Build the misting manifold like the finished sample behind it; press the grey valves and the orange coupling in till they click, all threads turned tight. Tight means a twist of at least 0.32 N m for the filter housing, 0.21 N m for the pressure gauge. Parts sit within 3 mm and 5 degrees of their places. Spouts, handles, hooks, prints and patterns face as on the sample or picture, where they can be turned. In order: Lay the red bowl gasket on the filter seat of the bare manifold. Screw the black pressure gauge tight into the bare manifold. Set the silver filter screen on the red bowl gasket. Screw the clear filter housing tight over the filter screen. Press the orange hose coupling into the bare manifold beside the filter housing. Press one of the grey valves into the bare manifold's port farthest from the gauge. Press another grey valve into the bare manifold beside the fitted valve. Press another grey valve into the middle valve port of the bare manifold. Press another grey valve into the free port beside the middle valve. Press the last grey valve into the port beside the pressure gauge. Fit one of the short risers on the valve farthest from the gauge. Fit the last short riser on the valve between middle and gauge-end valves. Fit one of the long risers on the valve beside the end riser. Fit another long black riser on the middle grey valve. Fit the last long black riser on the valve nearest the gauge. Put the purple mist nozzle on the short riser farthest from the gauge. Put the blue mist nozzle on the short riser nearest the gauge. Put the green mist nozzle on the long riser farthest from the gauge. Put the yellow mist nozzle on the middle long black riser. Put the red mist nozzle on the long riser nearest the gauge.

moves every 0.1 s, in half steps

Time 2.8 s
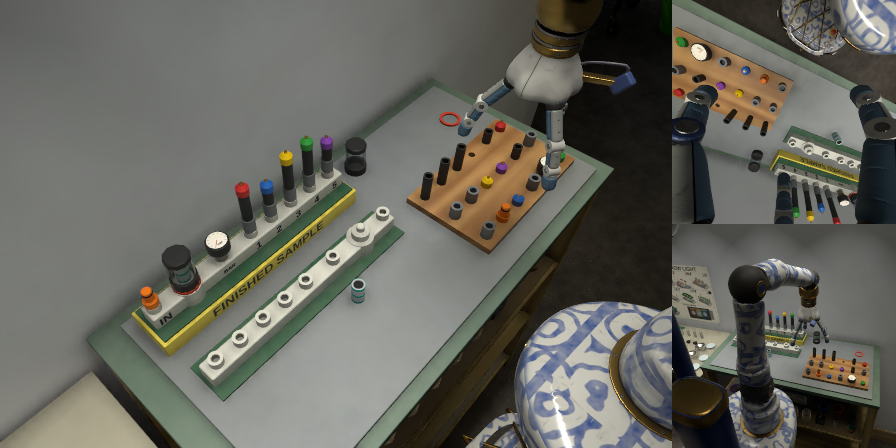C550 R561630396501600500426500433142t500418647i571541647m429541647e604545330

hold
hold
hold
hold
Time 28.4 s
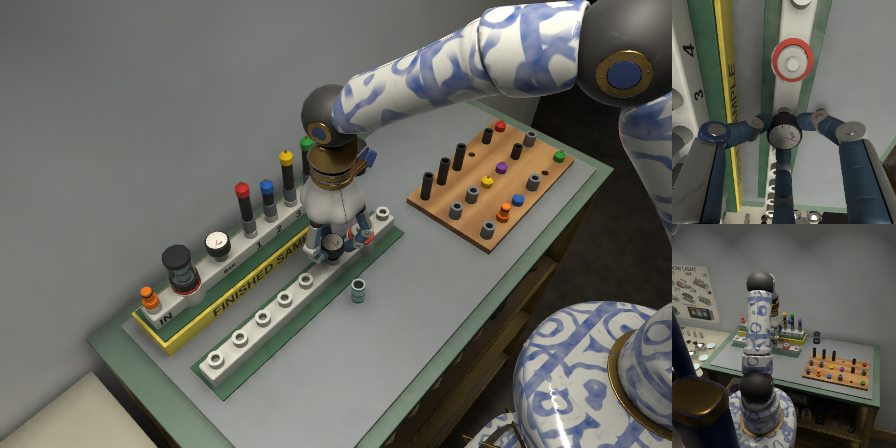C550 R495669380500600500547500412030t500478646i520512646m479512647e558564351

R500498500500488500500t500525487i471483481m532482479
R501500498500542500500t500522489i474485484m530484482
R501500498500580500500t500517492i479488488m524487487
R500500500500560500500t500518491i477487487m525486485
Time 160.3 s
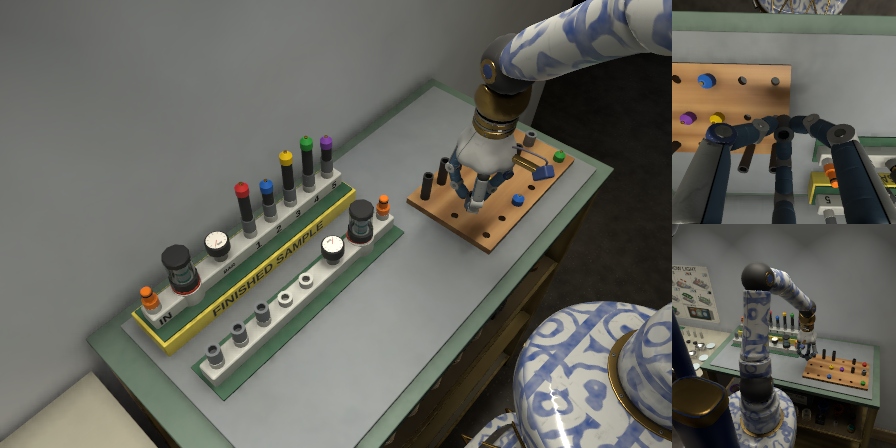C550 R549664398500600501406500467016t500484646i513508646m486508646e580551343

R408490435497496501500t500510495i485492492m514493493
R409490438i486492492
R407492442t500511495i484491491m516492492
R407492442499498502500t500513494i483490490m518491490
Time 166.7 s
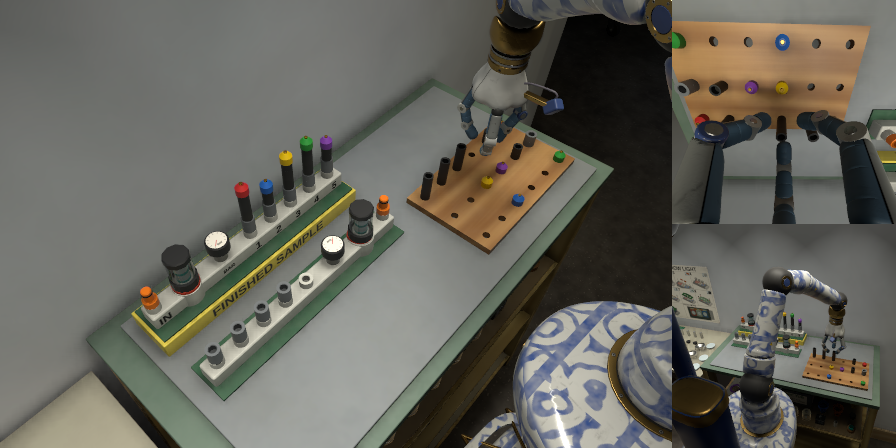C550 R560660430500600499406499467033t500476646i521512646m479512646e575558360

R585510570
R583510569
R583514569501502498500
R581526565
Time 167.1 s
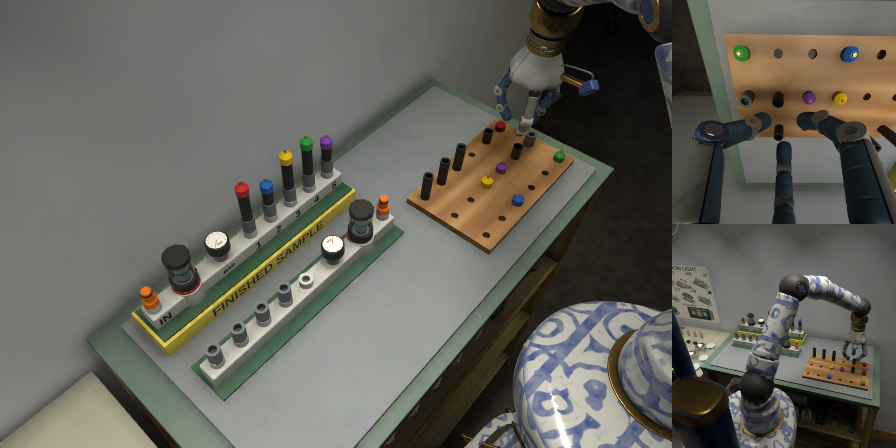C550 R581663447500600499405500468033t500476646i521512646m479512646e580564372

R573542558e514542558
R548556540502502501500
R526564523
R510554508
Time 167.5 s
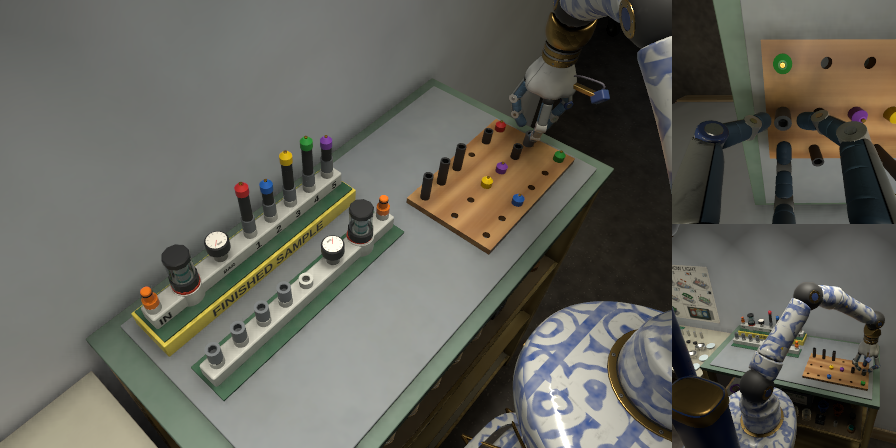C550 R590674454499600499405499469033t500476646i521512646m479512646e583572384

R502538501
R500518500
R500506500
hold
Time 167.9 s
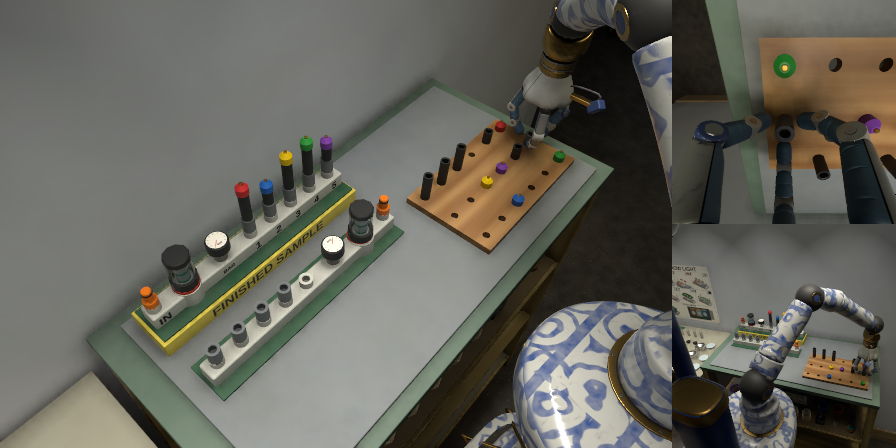C550 R590679455499600500405499469033t500476646i521512646m479512646e583574385

hold
Rt500502500i498499500m502499500
Rt500504500i496498500m504498500
hold
Rt500504500i496498500m504498500
Rt500504500i496498500m504498500
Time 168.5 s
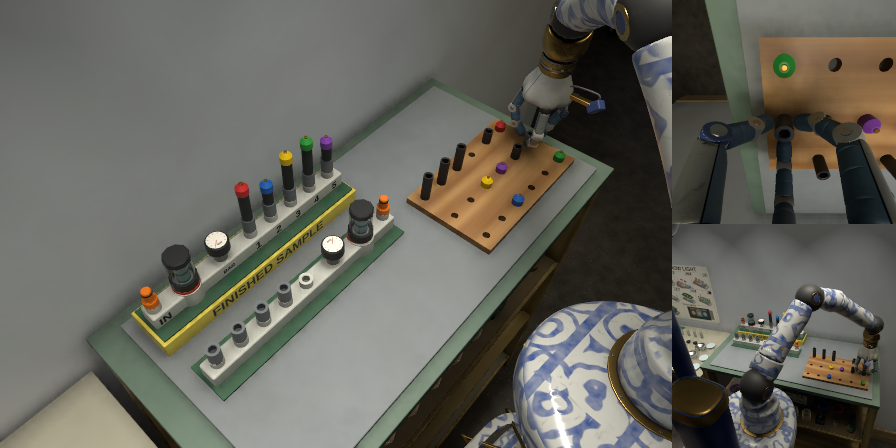C550 R590679455500600500405500469025t500480646i517510646m482510646e583574385

Rt500504500i496498500m504498500
Rt500504500i496497500m504498500
Rt500504500i496497500m504497500
Rt500504498i493496497m507496497
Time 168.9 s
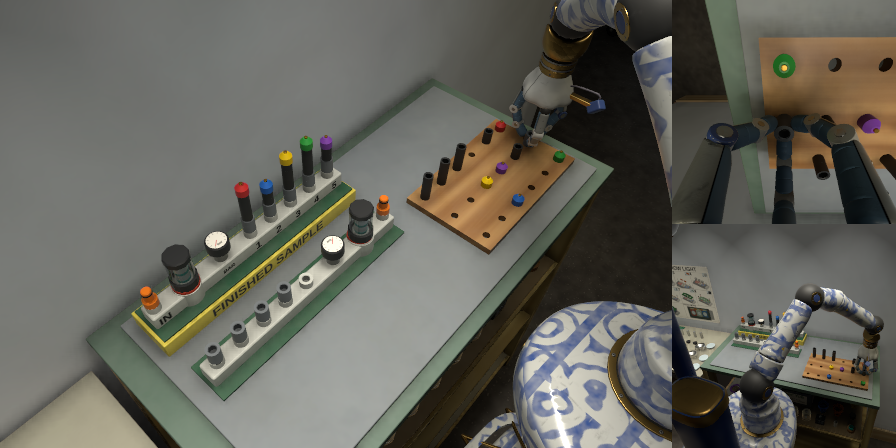C550 R590679455500600500405500469018t500483647i515509647m485509647e582574385

Rt500510494i486492491m514492491
R500498500t500515491i480488486m520488486
R500486500t500515492i481489487m519489487
R498468499m518490489
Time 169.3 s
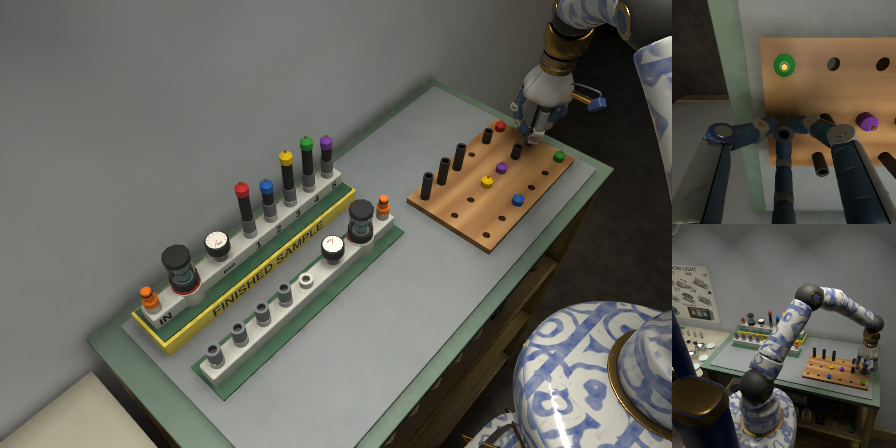C550 R590677455500600500405500469015t500484646i513507646m487507646e583574385

R493450492i482490489
R485438482
R462442461
R442456440500498500500
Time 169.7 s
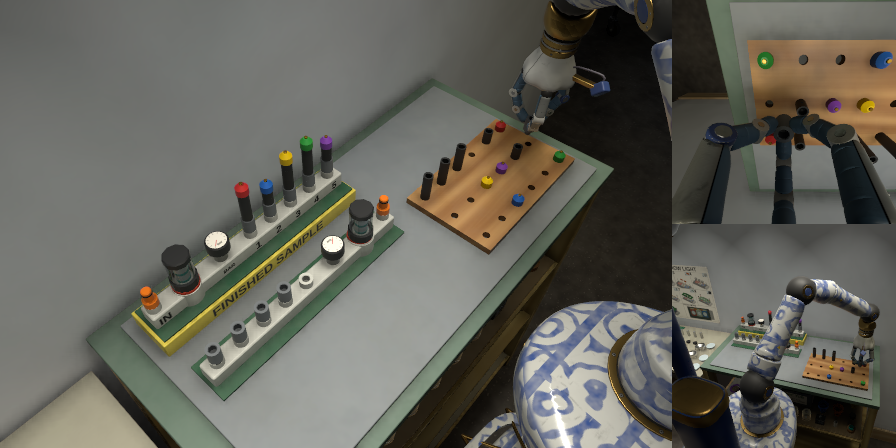C550 R584665448500600501405500469015t500484646i513508646m486507646e582567377

R432474428e476462436
R430488425498498499500
R426494423
R427494425
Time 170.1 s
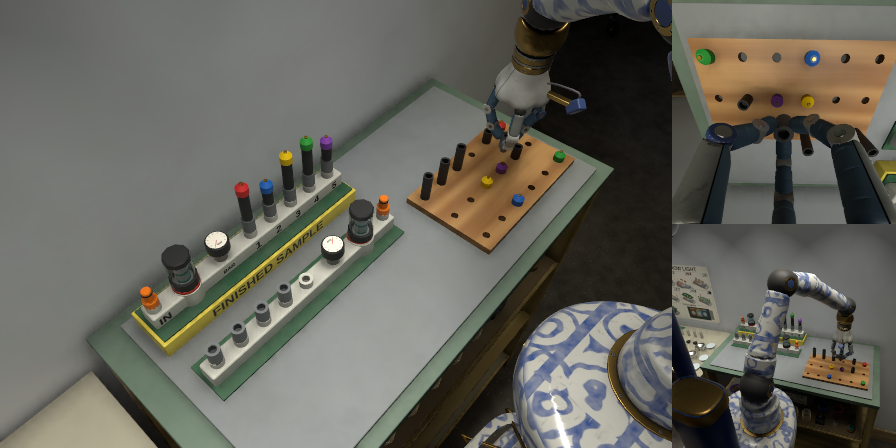C550 R571663434500600501405500468015t500484646i513508646m486507646e578559364

R426494423497498501500
R427496425
R426496423500498500500
R426496423500498500500
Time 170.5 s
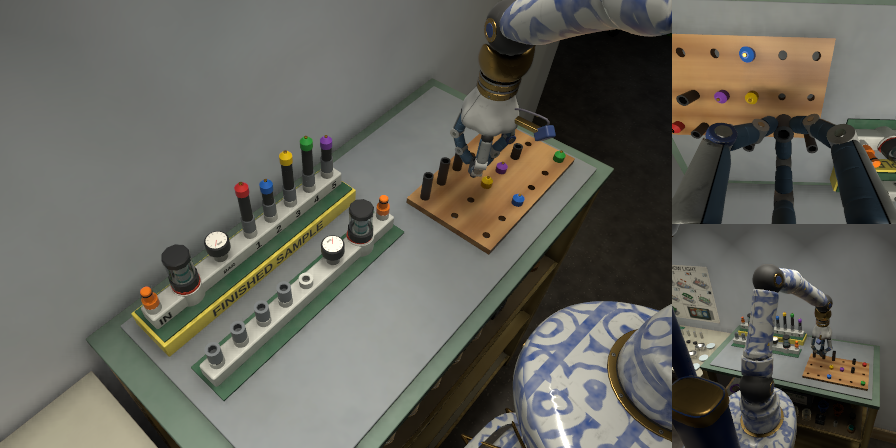C550 R553662415500600501406501466015t500484646i513508646m486507646e577554352

R428496424497498501500
R425496424497498501500e490492460
R426496423e487494461
R426494423499498502500
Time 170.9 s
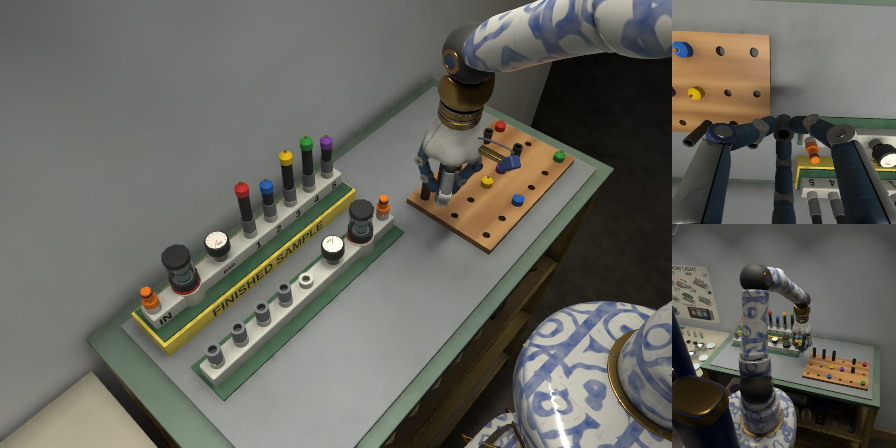C550 R537661398500600501406501465015t500484646i513508646m486507646e575552343

R429494426
R424496426497498501500
R422496427498496499500
R420496430
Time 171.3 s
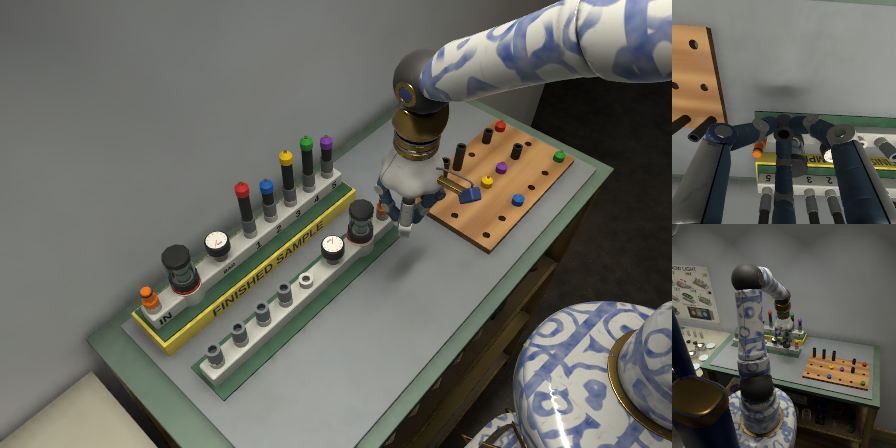C550 R520660382501600500407501463015t500484646i513508646m486507646e572552338

R417496436499498502500
R410496444
R407496458499498502500
R402498471e440536489
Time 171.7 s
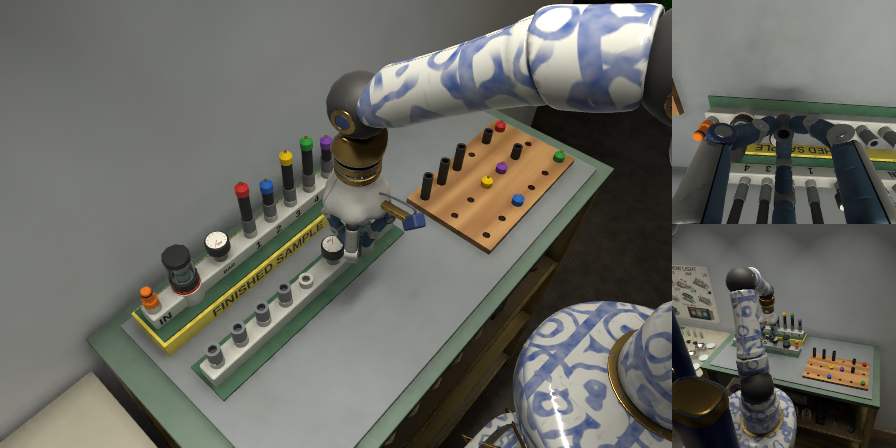C550 R501659371501600500407501462015t500484646i513508646m486507646e563556335

R405510482499498502500
R415522488
R445532497
R475534500
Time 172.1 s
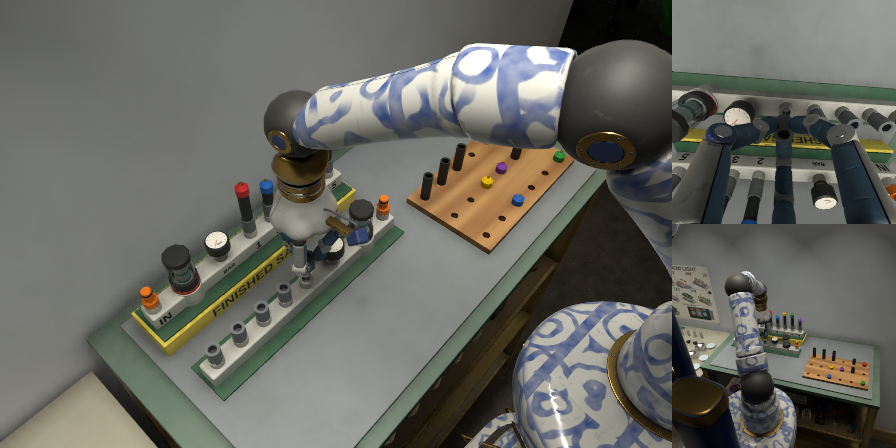C550 R485664369501600500408501462015t500484646i513508646m486507646e551566334

R493524501
hold
hold
hold
hold
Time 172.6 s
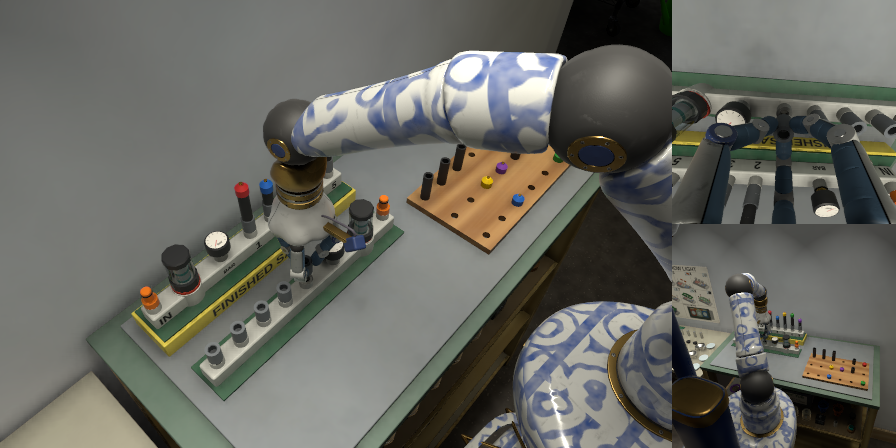C550 R485666369500600500408500462015t500484646i513508646m486507646e549567335

R500504500t500517491i480487486m521489486
R501510498t500519490i477486484m523488485
R501512498i477486483m524487484
R500512500t500519489
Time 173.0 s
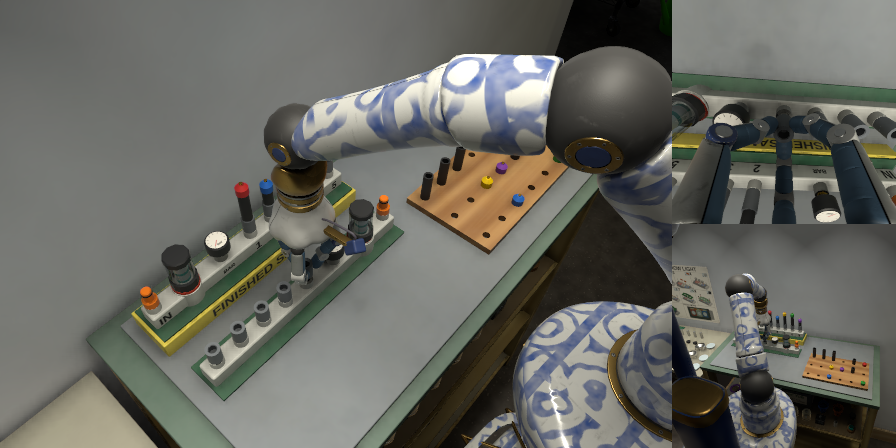C550 R485668368500600500408500462015t500484646i513507646m487508646e549567335

R500514500
R500516500
R500522500
R500528500
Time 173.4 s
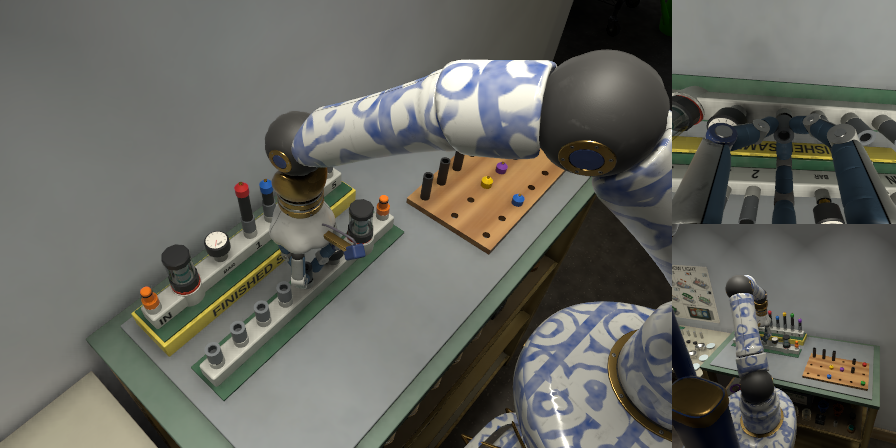C550 R485671369500600500408500462014t500485645i513507645m487508645e548569335

R500528500
R500524500
R500524500
hold
hold
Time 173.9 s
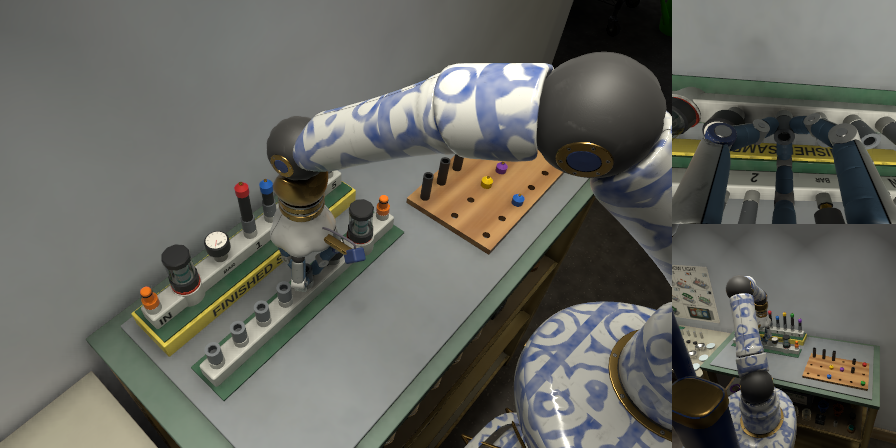C550 R485672369499600500408499462014t500485644i513507645m487508645e547569335

R500510500499498497500t500509496i487493493m512492493
R500500500t500500501i499500500m501500500
R500498500t500499500i501500500m500501500
R502498501t500499500i501500500m499501500
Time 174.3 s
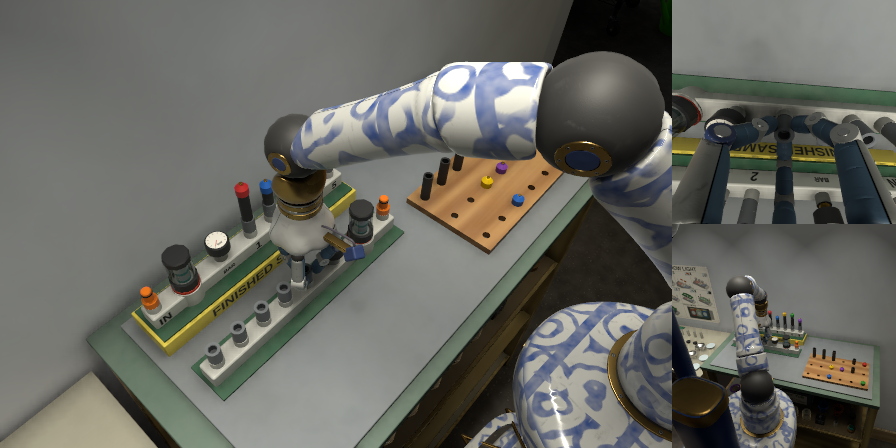C550 R485671369500600500408500461018t500484646i515509645m486509646e547569335

Rt500498499i501500500
R500498500t500498499i502501499m499501499
Rt500496499i503501499m497501499
Rt500498500
R500496500t500500501i501500501m498501501
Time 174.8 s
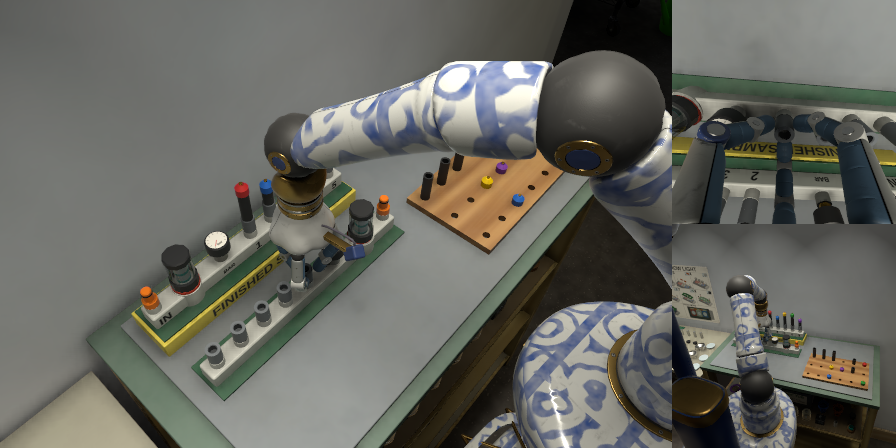C550 R485671369500600500408500461024t500480644i518510645m483510645e547569335

R500480500t500499501i501501501m498501501
R502456501t500498502i501501502
R511432509m499500501
R524420522500502500500t500498501i501501501
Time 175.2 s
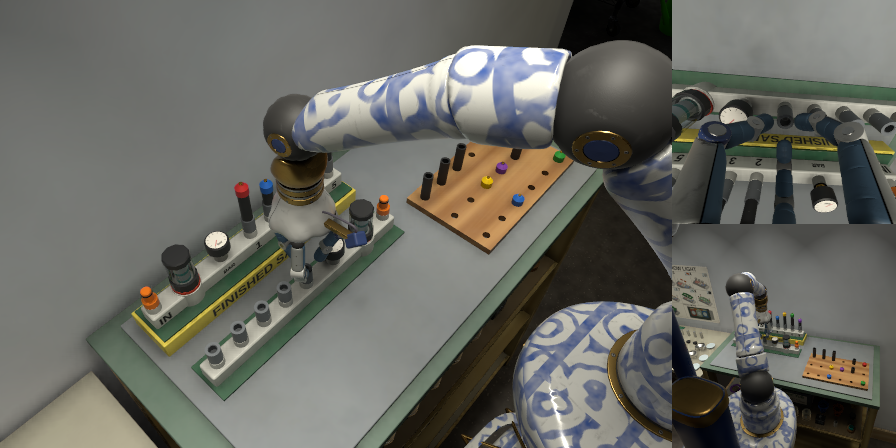C550 R486662369500600500408500461028t500478646i519511646m481511646e551565335

R544434545m499500501e538470505
R563458564500502500500
R572484576
R576502578501502498500
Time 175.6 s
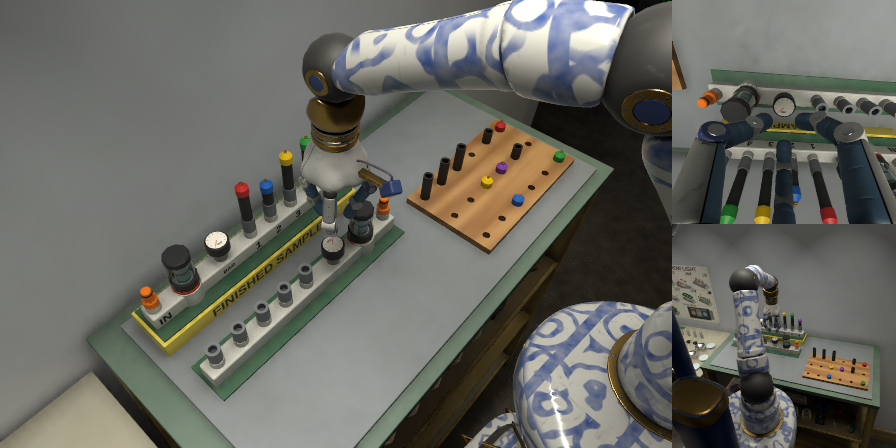C550 R498653382499600500407499462029t500477646i519511647m480511647e560559338

R576510578501504498500
R575512576
R576510578
R576510578500502500500
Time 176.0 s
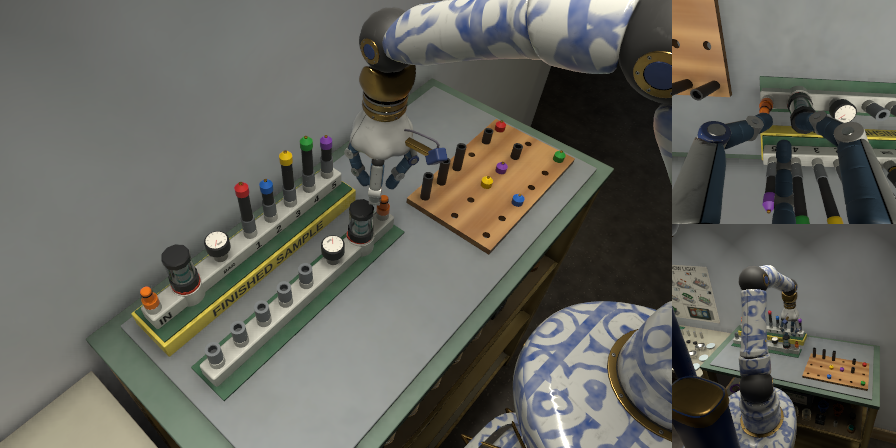C550 R514655399500600500407500464029t500477646i519511647m480511647e565558345

R576510578e511502529
R577510577501502498500
R577512577501502498500
R576512578
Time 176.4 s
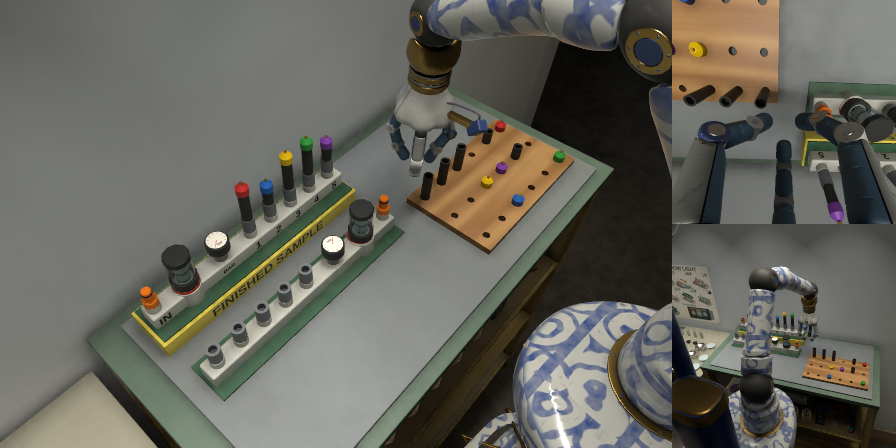C550 R531657416500600499406500465029t500477646i519511647m480511647e567559353

R576510578503502499500
R577510577503504499500
R577510577
R574510577
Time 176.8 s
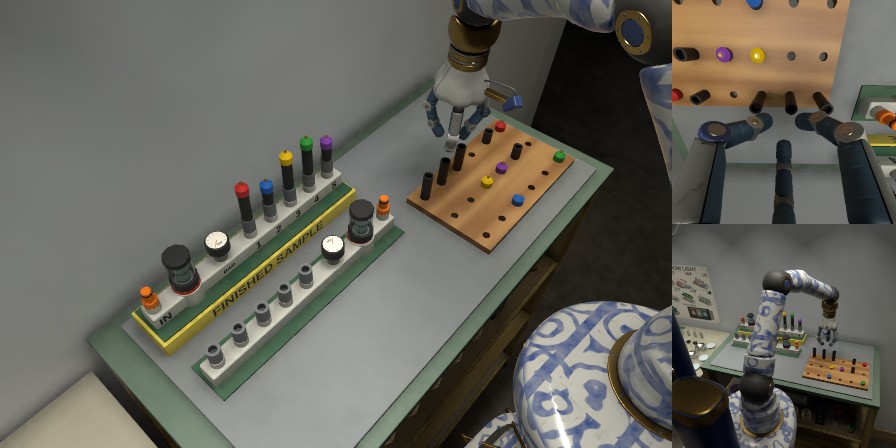C550 R547660433500600500406500467029t500477646i519511647m480511647e571562363

R576512578500502500500e510528551
R575516576
R571530571503502499500
R564544565503502499500
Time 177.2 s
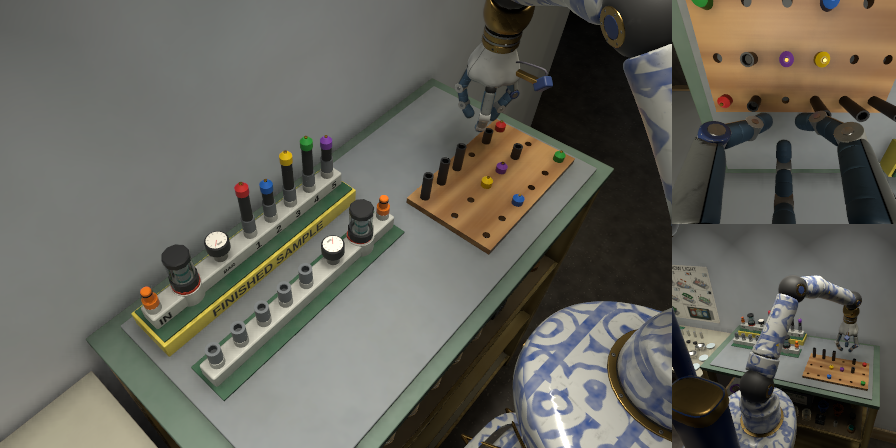C550 R563664450500600500405500468029t500477646i519511647m480511647e574569376

R542558544
R520564522500502500500
R508554507
R502538501
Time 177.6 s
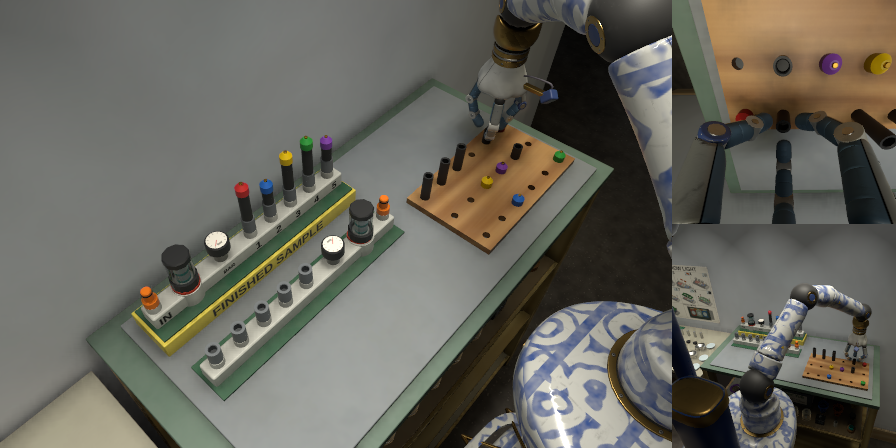C550 R569676456500600499405500469029t500477647i519511647m480511647e575577384

R498518499
R498504499
hold
hold
Rt500505500i496497500m505498500
